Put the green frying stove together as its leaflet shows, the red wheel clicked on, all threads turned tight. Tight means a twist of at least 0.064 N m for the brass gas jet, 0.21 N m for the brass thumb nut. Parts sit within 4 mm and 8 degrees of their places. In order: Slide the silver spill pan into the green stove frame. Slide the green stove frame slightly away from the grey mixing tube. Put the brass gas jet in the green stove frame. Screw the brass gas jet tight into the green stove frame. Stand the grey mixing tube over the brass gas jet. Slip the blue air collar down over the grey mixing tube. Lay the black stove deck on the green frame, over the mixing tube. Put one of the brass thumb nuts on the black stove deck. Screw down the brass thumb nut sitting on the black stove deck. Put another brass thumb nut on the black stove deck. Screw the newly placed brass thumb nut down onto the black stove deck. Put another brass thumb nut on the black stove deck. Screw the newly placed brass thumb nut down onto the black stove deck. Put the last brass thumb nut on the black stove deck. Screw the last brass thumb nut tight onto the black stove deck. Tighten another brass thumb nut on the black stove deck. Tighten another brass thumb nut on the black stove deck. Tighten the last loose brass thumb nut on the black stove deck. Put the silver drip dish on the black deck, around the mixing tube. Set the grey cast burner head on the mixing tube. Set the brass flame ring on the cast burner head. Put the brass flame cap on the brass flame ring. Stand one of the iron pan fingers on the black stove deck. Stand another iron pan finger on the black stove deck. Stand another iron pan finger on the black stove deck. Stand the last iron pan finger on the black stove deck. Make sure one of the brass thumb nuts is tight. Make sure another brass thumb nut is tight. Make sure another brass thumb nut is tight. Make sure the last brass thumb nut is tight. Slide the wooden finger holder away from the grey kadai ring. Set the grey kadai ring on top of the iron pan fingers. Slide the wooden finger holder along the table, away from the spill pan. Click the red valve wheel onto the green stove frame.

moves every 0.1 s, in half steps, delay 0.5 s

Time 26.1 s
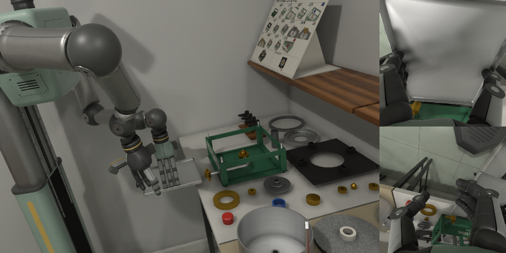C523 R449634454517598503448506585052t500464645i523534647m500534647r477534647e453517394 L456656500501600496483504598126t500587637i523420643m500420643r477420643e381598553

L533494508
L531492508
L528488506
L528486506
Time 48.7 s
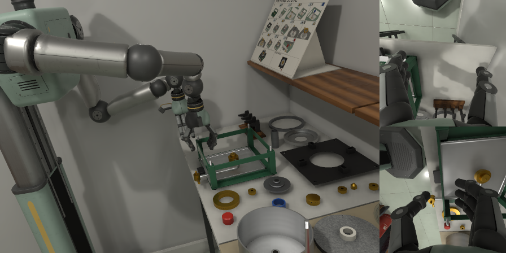C523 R492629508499600500596501526049t500465645i523532646m500533646r477533647e466530445 L476634560504600500483500599126t500579643i523424645m500423645r477424645e387598559

R498468498500464502500e502474502 L542488473503500488500
R498482498500480500500 L521492485501500492500
R498494498500494500500 L506496494
hold
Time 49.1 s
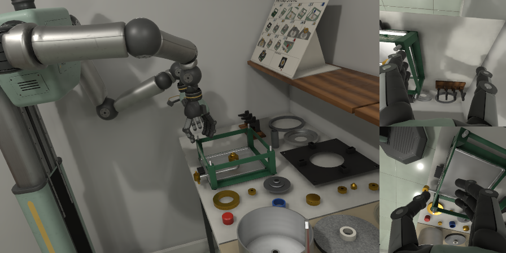C523 R492618508500600500575500566049t500465645i523532646m500533646r477533647e468514445 L492625559518598503483500599126t500579643i523424645m500423645r477424645e397596562

hold
hold
hold
B501498500
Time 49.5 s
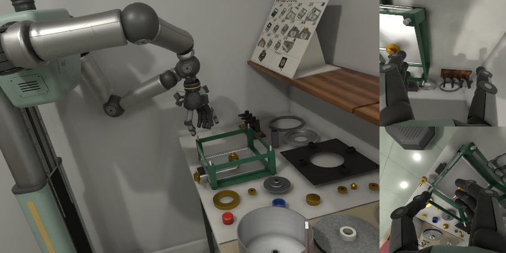C523 R491612508499600499557501582049t500465645i523532646m500533646r477533647e468511445 L501623555526596505482500598126t500579643i523424645m500423645r477424645e400596563

B505493499
R498498498 L498498498 B511486498
B516478497
B521470497
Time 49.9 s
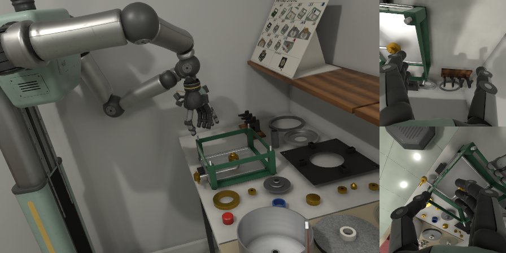C523 R492612508499600500558501582049t500465645i523532646m500533646r477533647e468511445 L501623555526596505482500598126t500579643i523424645m500423645r477424645e400596563

B526463496
B530458495
B533454494
B535451494
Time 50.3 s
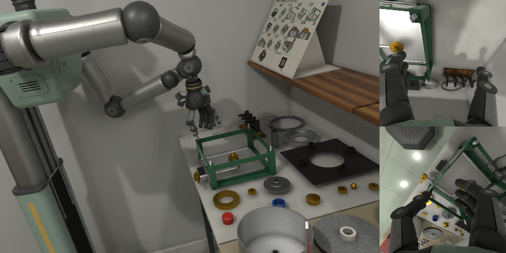C523 R495612502499600499558501581049t500465645i523532646m500533646r477533647e472511439 L505623549526596504483500598126t500579643i523424645m500423645r477424645e405596557

B537448494
B539445494
B539445494
B539445493
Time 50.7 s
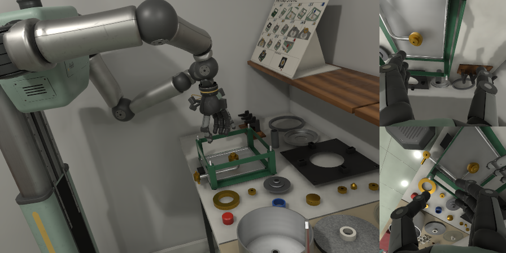C523 R510612482499600499559501580049t500465645i523532646m500533646r477533647e484511420 L520623529526596504484500599126t500579643i523424645m500423645r477424645e419596539

B538447493
B536449494
B533453495
B530457495
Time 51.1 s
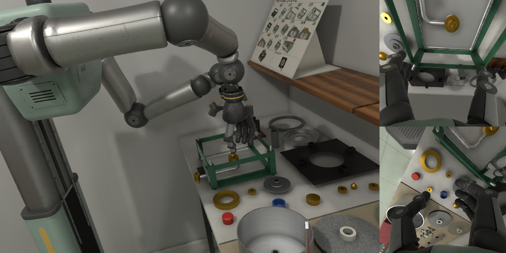C523 R525612460499600499561501580049t500465645i523532646m500533646r477533647e497511401 L536623506526596504486500599126t500579643i523424645m500423645r477424645e433596521

B526463496
B522469496
B517476497
B512484498
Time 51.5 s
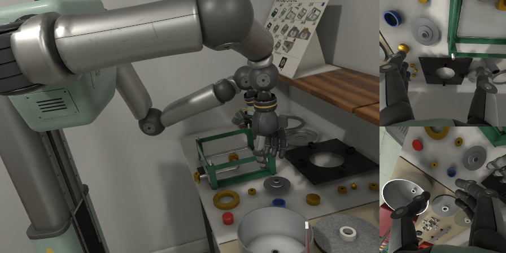C523 R543612431499600500562501578049t500465645i523532646m500533646r477533647e516511369 L555623477526596503488500599126t500579643i523424645m500423645r477424645e455596491

B507491499
hold
hold
hold
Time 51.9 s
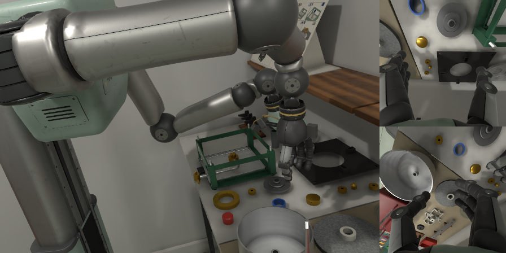C523 R553612414499600500563501577049t500465645i523532646m500533646r477533647e525511354 L565623461526596503489500599126t500579643i523424645m500423645r477424645e465596476

hold
hold
hold
hold
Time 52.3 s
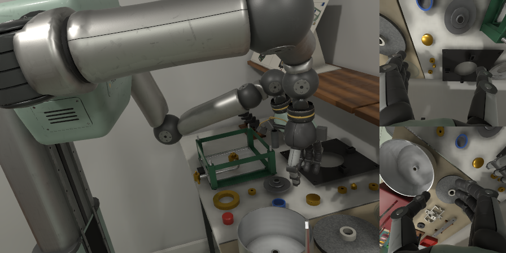C523 R554612412499600500563501577049t500465645i523532646m500533646r477533647e526511351 L567623459526596503489500599126t500579643i523424645m500423645r477424645e467596474

hold
hold
hold
R498502498 L498502498
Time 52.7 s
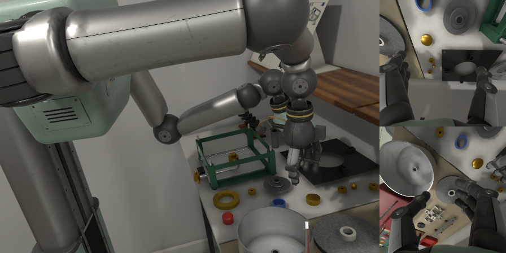C523 R555612412499600500563501577049t500465645i523532646m500533646r477533647e526511352 L567623459526596503489500599126t500579643i523424645m500423645r477424645e467596474

R498516498e500518502 L498514498e504516498
R498532498e500536502 L498532500e506534498
R498542498e500546502 L498542500e504542500
R498542500e500544504 L500542498e504540500
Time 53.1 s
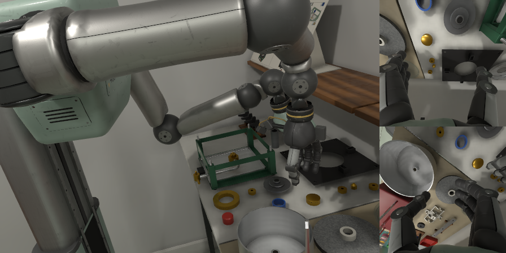C523 R554612413499600500563501577049t500465645i523532646m500533646r477533647e526511352 L567623459526596503489500599126t500579643i523424645m500423645r477424645e467596474

R498536500e500540502 L498536498e506538500
R498520498e500528502 L498520500e506528498
L498504500
R496498500
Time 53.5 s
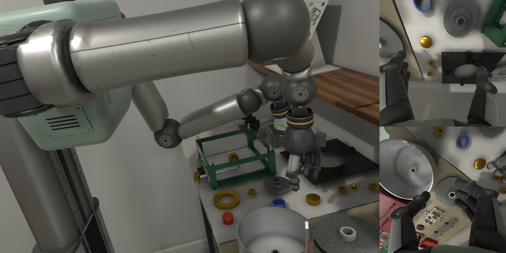C523 R555619412499600500563501577049t500465645i523532646m500533646r477533647e526517352 L567630459526596503489500599126t500579643i523424645m500423645r477424645e467602474

hold
hold
hold
Li500499500r500498499
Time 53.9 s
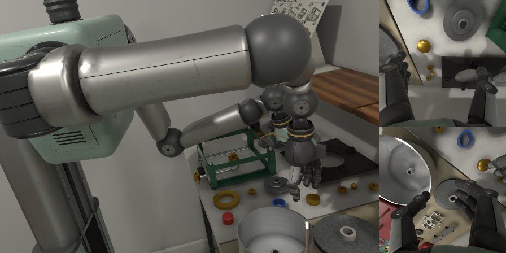C523 R555624412499600499563501577049t500465645i523532646m500533646r477533647e526523352 L567635459526596503489500599126t500579643i523424645m500423645r477424645e467608474

Lt500499500i500492497r500492496
Lt500498501i500487493m500501501r500486493
Lt500498501i500482490m500502501r500482490
Lt500498501i500484489r500481488
Li500487491m500502501r500486490
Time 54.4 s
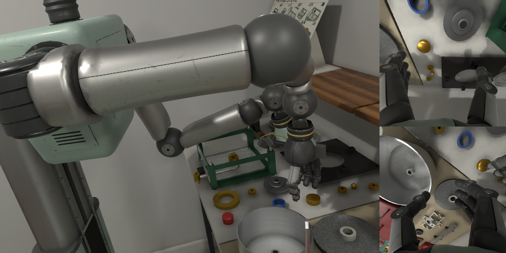C523 R554624413499600500563501577049t500465645i523532646m500533646r477533647e526523352 L567635459526596503489500599126t500579643i523423645m500423645r477424645e467608474

Li500491493
hold
hold
L528510492499494490500t500496500m500504500r500499499
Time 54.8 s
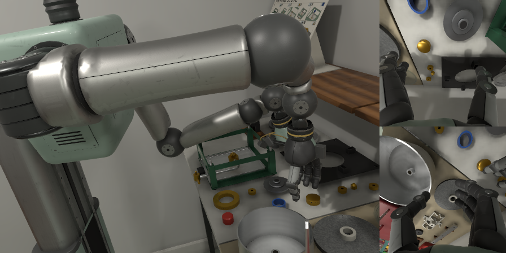C523 R554624413499600500563501577049t500465645i523532646m500533646r477533647e526523352 L567635459526596503489500599126t500577644i523406636m500425646r477406636e467608474

L561522484499488480500t500493500m500507500
L585528480498484474500t500490500m500510500
L595532478498482472500t500489500m500510500
L583528480498482474500t500490500m500511500
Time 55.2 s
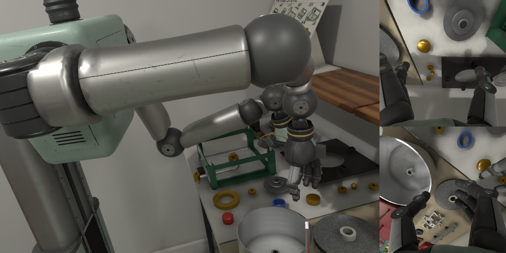C523 R554624413499600500563501577049t500465645i523532646m500533646r477533647e526523352 L567635459526596503489500599126t500576645i523398630m500426646r477398630e467608474

L563520484497488478500t500492500m500511500
L534510492497494486500t500494500m500511500
Lt500494500m500512500
Lt500494500m500512500
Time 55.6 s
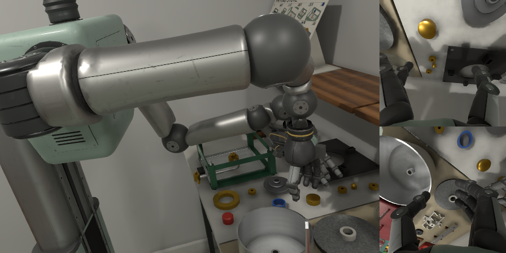C523 R554624413499600500563501577049t500465645i523532646m500533646r477533647e526523352 L584642455542591506478503598113t500566645i523398630m500436647r477399630e475605478

Lt500493500m500512500
Lt500492500m500511500
L500498498t500491500m500512500
Lt500491500m500512500
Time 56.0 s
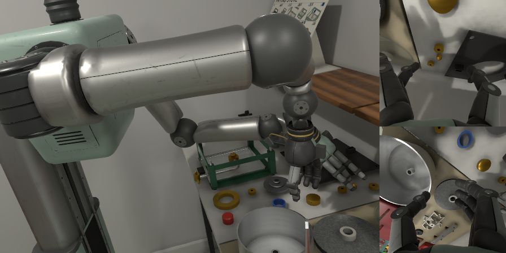C523 R554624413499600500563501577049t500465645i523532646m500533646r477533647e526523352 L593645454550586508473507596092t500558645i523398630m500449647r477399630e479603479

Lt500491500m500512500
Lt500491500m500512500
Lt500491500m500511500
Lt500491500m500505500
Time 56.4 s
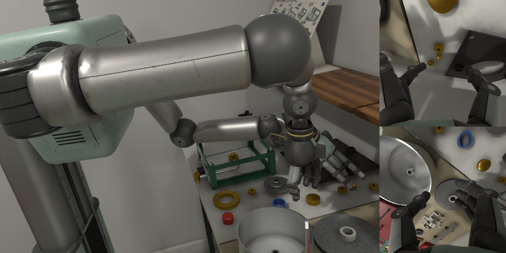C523 R554624413499600500563501577049t500465645i523532646m500533646r477533647e526523352 L593645454550586508473507596074t500552645i523398630m500461647r477399630e479603479

Lt500490500m500504500
Lt500488500
L498498500t500487500
Lt500496499m500503499
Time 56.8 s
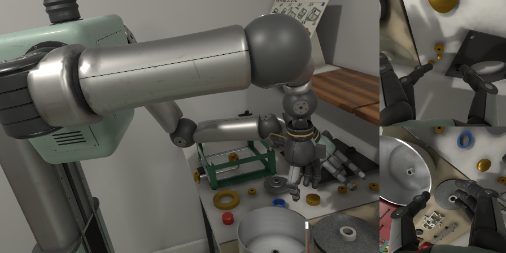C523 R554624413499600500563501577049t500465645i523532646m500533646r477533647e526523352 L593645453550586508473507596048t500541646i523398630m500476647r477399630e479603479

Lt500492497i500501501m500513495r500501500
Lt500497499i500499499m500500499r500499499
Lt500498500m500499501e506496506
L498498498t500494499i500501500m500504499r500498498e513492521
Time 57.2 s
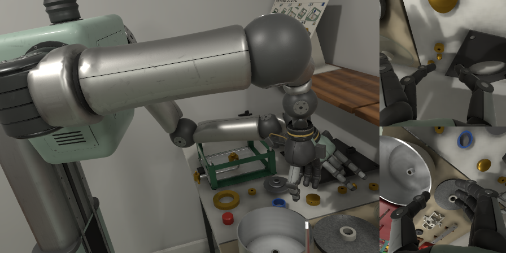C523 R554624413499600500563501577049t500465645i523532646m500533646r477533647e526523352 L593645453550586508473507596033t500530646i523398630m500479647r477399630e479603479

Lt500489497i500504503m500515495r500502501e518488531
Lt500499501i500498498m500497501r500497497e520486533
Lt500501501i500498498r500497498e522484531
R498498498 Lt500503502i500493494r500496497e524480528
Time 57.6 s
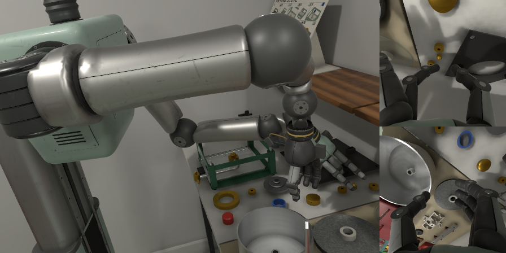C523 R554624413499600500563501577049t500465645i523532646m500533646r477533647e526523352 L593645453550586508473507596022t500525644i523399630m500485644r477401632e479603479

L498498498500500500500r500496496e528478526
L498498498i500497497r500497497e530476526
Li500497497e534472526
Lm500499500e536468526
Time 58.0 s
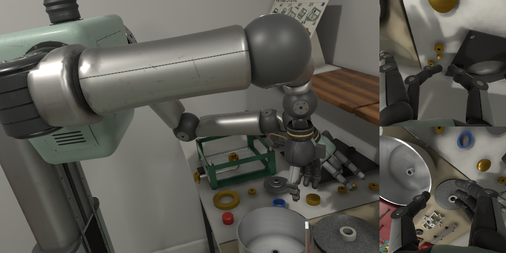C523 R554624413499600500563501577049t500465645i523532646m500533646r477533647e526523352 L593645453550586508473507596017t500521644i523403634m500486645r477402634e483600487

Le538464526
Le540462525
L498498498e542456525
Le542452521
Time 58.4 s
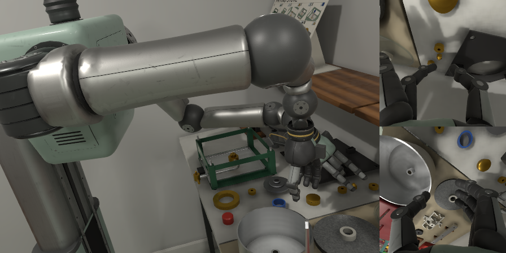C523 R554624413499600500563501577049t500465645i523532646m500533646r477533647e526523351 L593645453550586508473507596024t500522645i523401632m500480647r477398630e488595494

Le543448519
L498498498i500496496e543446519
Le541444515
Le541442511
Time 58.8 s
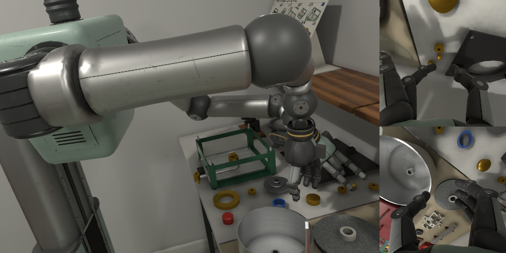C523 R554624413499600500563501577049t500465645i523532646m500533646r477533647e526523351 L593645453550586508473507596024t500522645i523401632m500480647r477398629e496587501

Le539442507
Le538440503
L498498498e538438497
Le536438494
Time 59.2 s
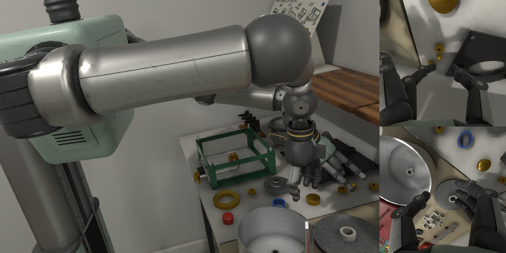C523 R554624413499600500563501577049t500465645i523532646m500533646r477533647e526523351 L593645453550586508473507596024t500522645i523401632m500480647r477398629e505575506

Le529448490
L496498498
hold
hold
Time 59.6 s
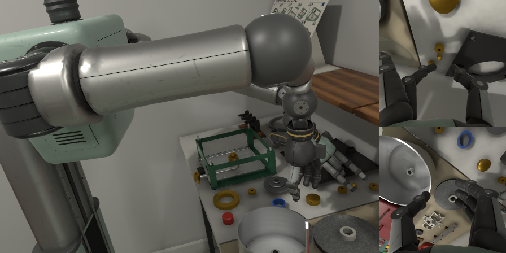C523 R554624413499600499563501577049t500465645i523532646m500533646r477533647e526523351 L593645454550586508472507596024t500522645i523401632m500480647r477398629e513562507

L498498498500502500500
hold
L518510497
L548530497502500496500
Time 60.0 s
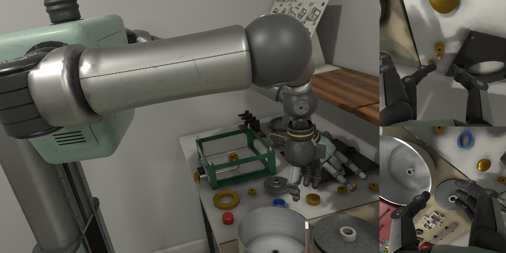C523 R554624413499600500563501577049t500465645i523532646m500533646r477533647e526523351 L593645454550586508472507596024t500522645i523401632m500480647r477398629e516556507

L560540498502500498500
L558536498500500502500
L538522499498500502500
L512506499
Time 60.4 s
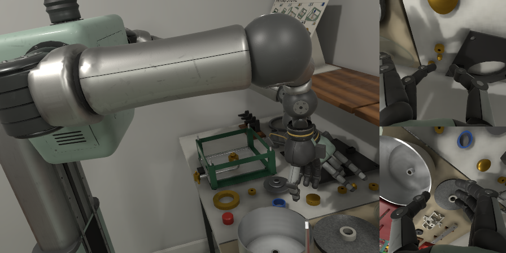C523 R554624413499600499563501577049t500465645i523532646m500533646r477533647e526523351 L595646453550586508473507596024t500522645i523401632m500480647r477398629e516556506

hold
hold
L498498500
L502504500
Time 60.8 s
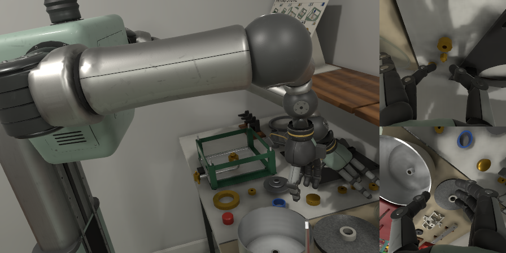C523 R555624413499600500563501577049t500465645i523532646m500533646r477533647e526523351 L607653453550586508473507596024t500522645i523401632m500480647r477398629e519558496

L504512502
L500518502
L496522500e503506480
L496522500
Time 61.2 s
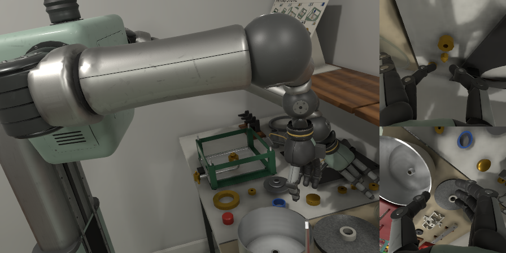C523 R554624413499600500563501577049t500465645i523532646m500533646r477533647e526523351 L607654454550586508473507596024t500522645i523401632m500480647r477398629e519559495

L500516498
L498510498
hold
hold
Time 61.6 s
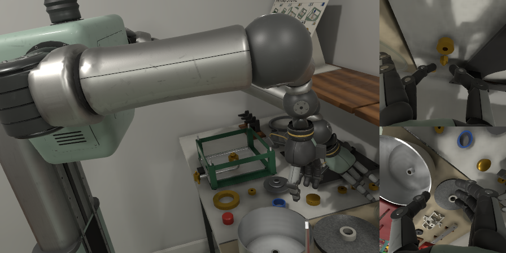C523 R555624413499600500563501577049t500465645i523532646m500533646r477533647e526523351 L608657454550586508473507596024t500522645i523401632m500480647r477398629e519560493

Lt500499500i500497497m500502500
Lt500496500m500505500
hold
Lm500505500
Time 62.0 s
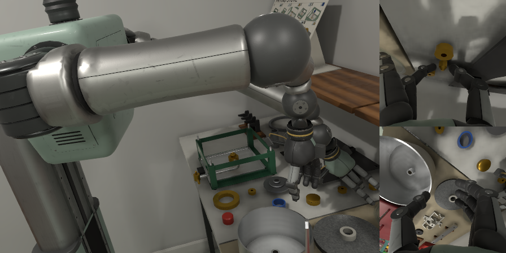C523 R554624413499600500563501577049t500465645i523532646m500533646r477533647e526523351 L608659454550586508473507596024t500521645i523401632m500480647r477398629e519561491

L496506496t500496501m500505500
hold
Lt500499500m500502499
Lt500496498i500497497m500507497r500502502
Lt500492496i500501500m500513494r500506505
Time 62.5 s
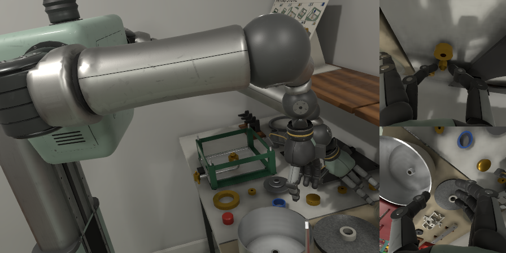C523 R554624413499600500563501577049t500465645i523532646m500533646r477533647e526523352 L608659455550586508473506596018t500519644i523401633m500484647r477398629e519561491

Lt500490496i500504503m500516493
Li500505504m500514494r500506505
Lt500491497i500504503r500506505
Li500502502r500507505
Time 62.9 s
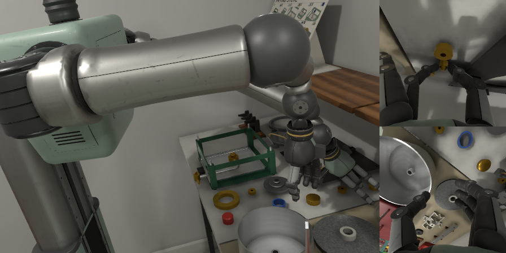C523 R554624413499600500563501577049t500465645i523532646m500533646r477533647e526523352 L608659455550586509473506596016t500519645i523402633m500486647r477398629e519561491

Li500502501r500507505
Lr500507504
L494500498i500502501r500507504
L486472503500496496500i500504502r500506504
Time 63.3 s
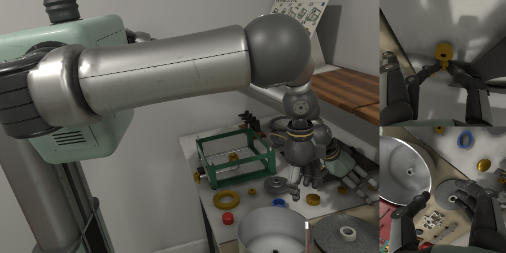C523 R554624413499600500563501577049t500465645i523532646m500533646r477533647e526523351 L608660454550586508473507596012t500518644i523409638m500488646r477404635e519561491

L473440512501490492500i500505503r500506503
L448424532500484498500t500495499i500505503m500507498
L425430551498482506500t500494498i500505502m500509497r500502501
L418438566498480506500t500493498i500503501m500510496r500503501e475478574
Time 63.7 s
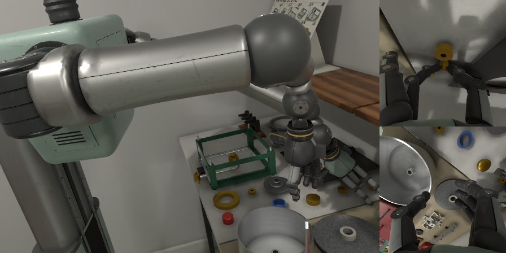C523 R554624413499600500563501577049t500465645i523532646m500533646r477533647e526523351 L608660454550586508473507596012t500517644i523411640m500488646r477413641e519561491

L417446572498480506500t500492497i500502501m500513495r500503501e471478570
L415452574498480506500i500504502r500503501e466482566
L413456574500480504500t500491497r500502501e462484565
L411458574502480502500i500503501e460482563
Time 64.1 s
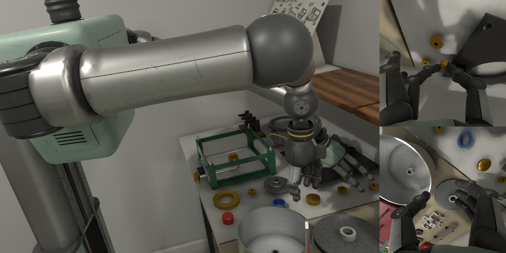C523 R554624412499600500563501577049t500465645i523532646m500533646r477533647e526523351 L598646461550586513463507593010t500516644i523417643m500489646r477419644e516556507

L411460574502480502500m500513494e464466559
L409464570500480502500e468446556
L404470569500480502500e471430550
L400478563502480502500e475430542
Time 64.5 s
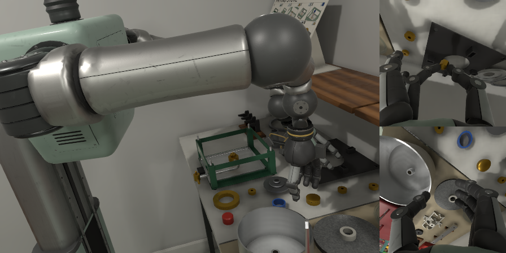C523 R554624413499600499563501577049t500465645i523532646m500533646r477533647e526523351 L579636477545587519450507586009t500516644i523421645m500489646r477422645e507552523

L396486557502480502500e474438534
L391494553502480500500e474446530
L389502552502480500500e476454524
L393516549502478500500e473484520
